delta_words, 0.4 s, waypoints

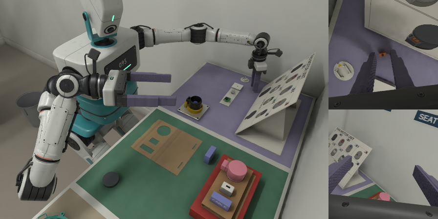R 15 365 482, 100 7 5, 6 -19 -98, 128. L 485 703 952, 14 99 0, -5 0 -100, 29. Base. Camera 1531, 0 68 74, 100 -1 0

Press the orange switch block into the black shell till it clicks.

L right 0 tipaway 0 close 21 B500500500
